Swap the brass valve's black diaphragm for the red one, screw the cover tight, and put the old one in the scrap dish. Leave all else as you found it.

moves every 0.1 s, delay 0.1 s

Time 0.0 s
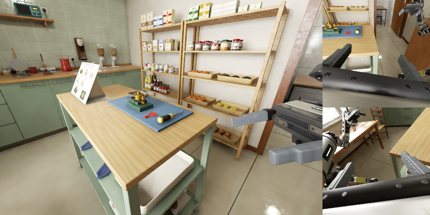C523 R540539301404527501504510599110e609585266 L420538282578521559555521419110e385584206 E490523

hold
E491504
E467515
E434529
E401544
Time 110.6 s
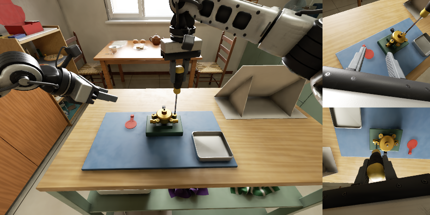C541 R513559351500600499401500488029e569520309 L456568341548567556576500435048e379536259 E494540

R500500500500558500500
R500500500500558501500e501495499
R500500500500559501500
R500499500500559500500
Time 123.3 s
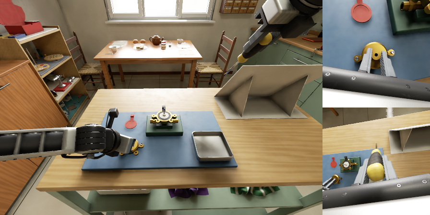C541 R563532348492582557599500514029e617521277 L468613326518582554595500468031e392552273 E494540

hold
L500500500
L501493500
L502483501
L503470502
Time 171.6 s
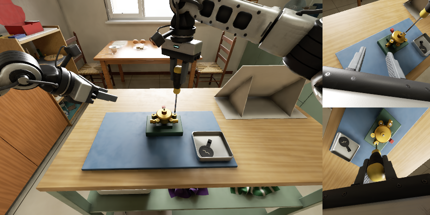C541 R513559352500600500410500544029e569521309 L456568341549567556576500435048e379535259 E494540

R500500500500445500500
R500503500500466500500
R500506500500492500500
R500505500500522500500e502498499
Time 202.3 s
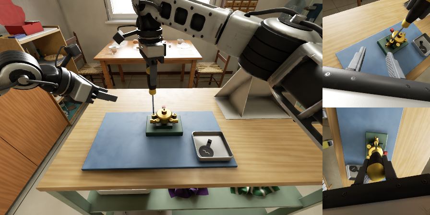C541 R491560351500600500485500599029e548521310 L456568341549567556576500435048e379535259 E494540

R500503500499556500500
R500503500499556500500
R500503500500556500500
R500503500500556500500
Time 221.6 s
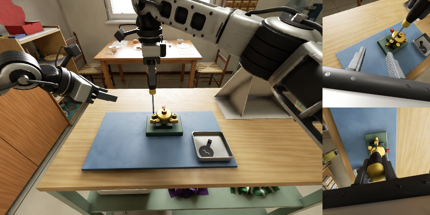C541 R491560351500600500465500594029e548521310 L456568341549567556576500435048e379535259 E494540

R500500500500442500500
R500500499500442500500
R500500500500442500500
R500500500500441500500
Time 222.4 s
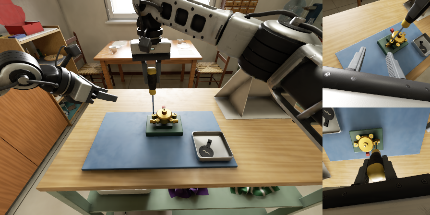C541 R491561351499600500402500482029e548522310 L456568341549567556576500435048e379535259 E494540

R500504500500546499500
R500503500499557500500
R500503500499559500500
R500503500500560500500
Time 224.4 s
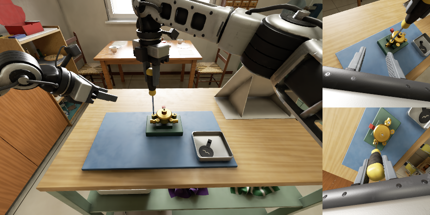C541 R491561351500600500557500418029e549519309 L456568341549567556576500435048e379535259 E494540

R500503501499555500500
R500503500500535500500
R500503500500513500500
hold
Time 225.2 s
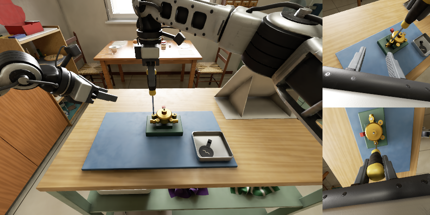C541 R491561351500600500508500400029e549519309 L456568341549567556576500435048e379535259 E494540

R500498500500454500500
R500500500500444500500
R500500500500442500500
R501499500500442500500
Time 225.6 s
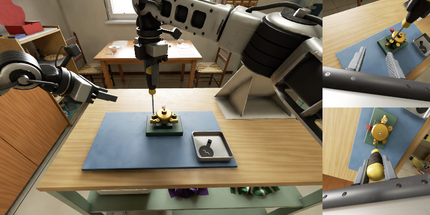C541 R491560351500600499576500435029e548519309 L456568341549567556576500435048e379535259 E494540

R500499500500442500500
R500500500501441500500
R500500500501441500500
R500500500500442500500
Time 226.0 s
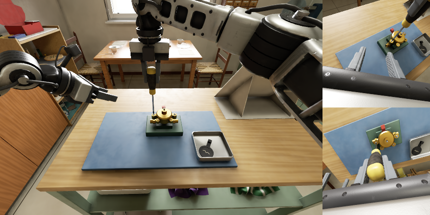C541 R491560351500600500600500507029e548520309 L456568341549567556576500435048e379535259 E494540

R500500500500442500500
R500500500500441500500
R500500500500441500500
R500500500500442500500
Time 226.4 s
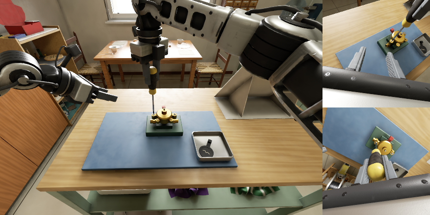C541 R491560351500600500549500587029e548520309 L456568341549567556576500435048e379535259 E494540

R500500500500442500500
R501499500500442500500
R501499500500442500500
R500500500500441500500
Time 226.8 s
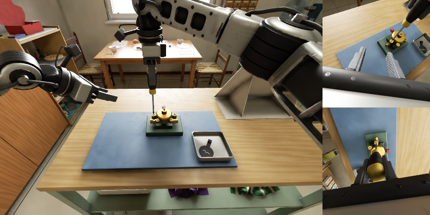C541 R491560351500600500465500594029e548521310 L456568341549567556576500435048e379535259 E494540

R499500500500441500500
R499500500500442500500
R500500500500442500500
R500500500500441500500
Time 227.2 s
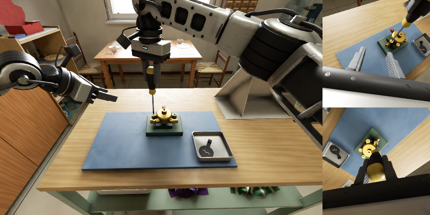C541 R491560351500600500410500543029e548521310 L456568341549567556576500435048e379535259 E494540

R500500500500445500500
R500503500500466500500
R500506500500492499500
R500505500500522499500
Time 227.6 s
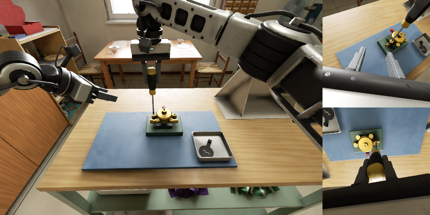C541 R491561351500600500401500483029e548522310 L456568341549567556576500435048e379535259 E494540

R500504500500546500500
R501503500500557500500
R501503500499559500500
R501503500499560500500
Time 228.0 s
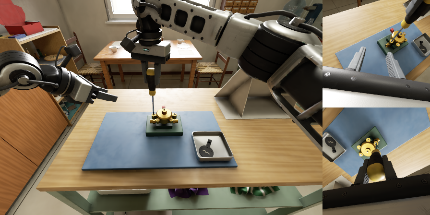C541 R491561351500600501411500546029e548522310 L456568341549567556576500435048e379535259 E494540

R500503500500560500500
R500503500500559500500
R500503500499559500500
R500503500499560500500
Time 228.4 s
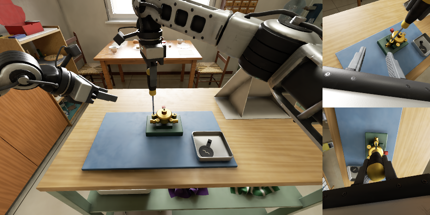C541 R491561351500600500490500599029e548521310 L456568341549567556576500435048e379535259 E494540

R500503500500560500500
R500503500500559500500
R500503500499559500500
R500503500499559500500
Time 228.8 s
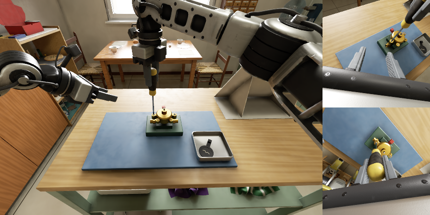C541 R491561351500600500562500578029e549521310 L456568341549567556576500435048e379535259 E494540

R500503500500559500500
R500503500500560500500
R499503500499560500500
R499503500499559500500
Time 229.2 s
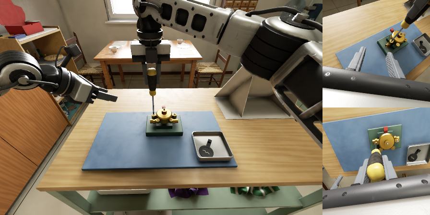C541 R491561351500600500600500502029e549520310 L456568341549567556576500435048e379535259 E494540

R499503500500559500500
R500503500500560500500
R500503500499560500500
R500503500499559500500
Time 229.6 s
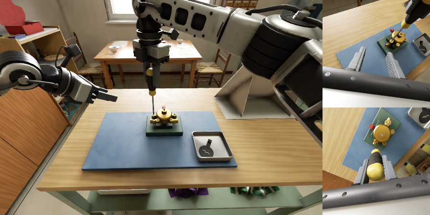C541 R491561351500600500565500424029e549520310 L456568341549567556576500435048e379535259 E494540

R500503500500555500500
R500503500500535500500
R500503500499513500500
hold
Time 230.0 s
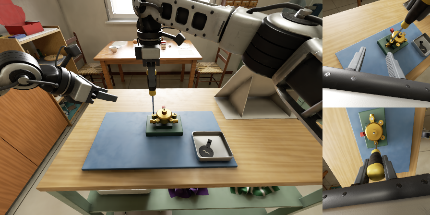C541 R491561351499600500508500400029e549519309 L456568341549567556576500435048e379535259 E494540

hold
R499499500
R500496500500497500500
R500496500500476500500
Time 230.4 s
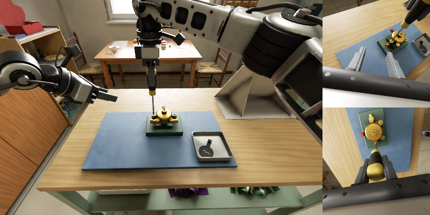C541 R491561351500600500510500400029e549519309 L456568341549567556576500435048e379535259 E494540

R500497500500454500500
R500500500500444500500
R500500500500442500500
R500500500500441500500
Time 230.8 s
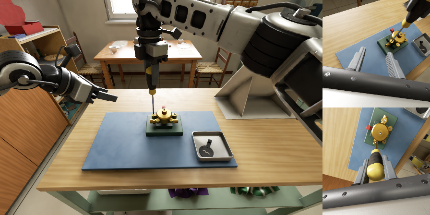C541 R491560351500600499576500435029e548519309 L456568341549567556576500435048e379535259 E494540

R500499500500441500500
R500500500501442500500
R500500500501442501500
R501500500500442500500
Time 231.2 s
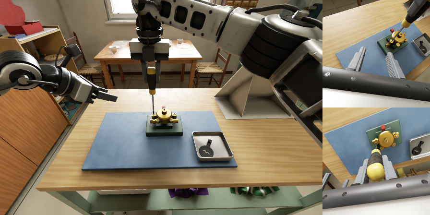C541 R491560351500600500600500506029e548520309 L456568341549567556576500435048e379535259 E494540

R501500500500442500500
R499500500500441500500
R500500500500441500500
R500500500500442500500
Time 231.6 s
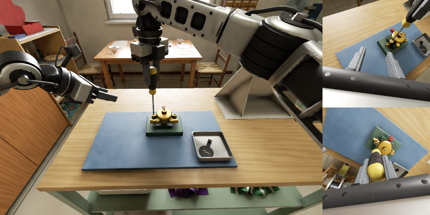C541 R491560351500600500559500581029e548520309 L456568341549567556576500435048e379535259 E494540

R500500500500442500500
R500499500500442500500
R500499500500441500500
R500500500500441500500
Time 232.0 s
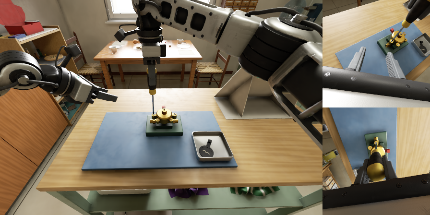C541 R491560351500600500476500597029e548521310 L456568341549567556576500435048e379535259 E494540

R500500500500442500500
R500500500500442500500
R500500500500441500500
R500500500500441500500
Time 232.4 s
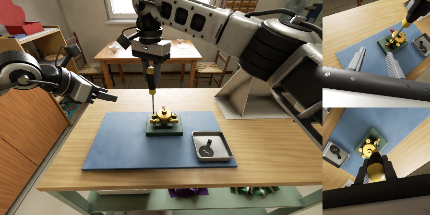C541 R491560351500600500410500543029e548521310 L456568341549567556576500435048e379535259 E494540

R500500500500446500500
R500504500500466500500
R500507500
R500506500500498500500
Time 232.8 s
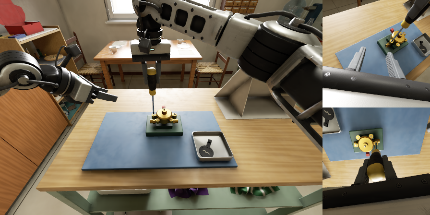C541 R491561351500600500402500481029e548522310 L456568341549567556576500435048e379535259 E494540

hold
hold
R500505500499524500500
R500505500499547500500
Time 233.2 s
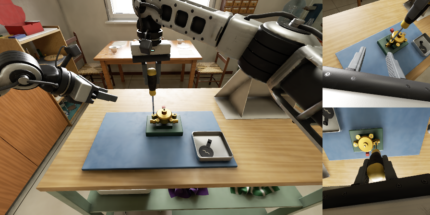C541 R491561351500600500401500485029e549522310 L456568341549567556576500435048e379535259 E494540

R500505500499555500500
R500505500499556500500
R500505500499557500500
R500505500499557500500
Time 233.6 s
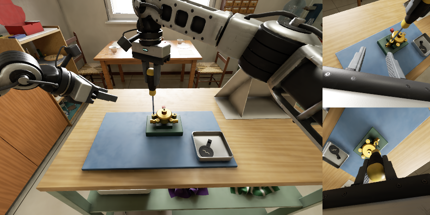C541 R491561351500600500428499569029e548522310 L456568341549567556576500435048e379535259 E494540

R500505500499556500500
R500505500499556500500
R500504500499557500500
R500504500499557500500
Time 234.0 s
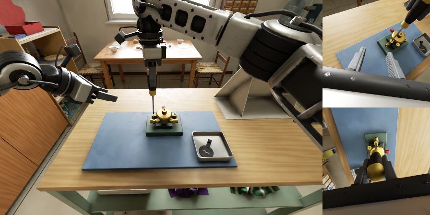C541 R491561351500600500502500600029e549521310 L456568341549567556576500435048e379535259 E494540

R500504500499557500500
R500504500499556500500
R500504500500556500500
R500504500500557500500
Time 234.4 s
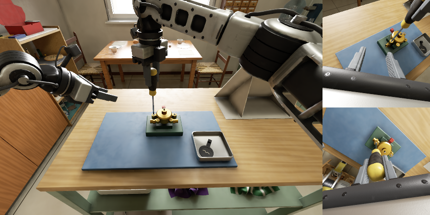C541 R491561351500600500575500566029e549521310 L456568341549567556576500435048e379535259 E494540

R499504500499557500500
R499504500499556500500
R499504500499553500500
R500504500500550500500
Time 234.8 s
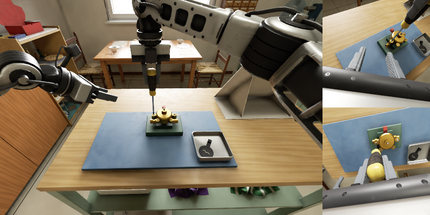C541 R491561351500600500600500500029e549520310 L456568341549567556576500435048e379535259 E494540

R500504500500545500500
R500504500499541500500
R500504501499536500500
R500504500499531500500
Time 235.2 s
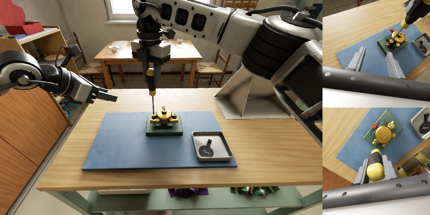C541 R491561351500600500582500443029e549520310 L456568341549567556576500435048e379535259 E494540

R500504500499525500500
R500504500499520500500
R500504500499513500500
hold
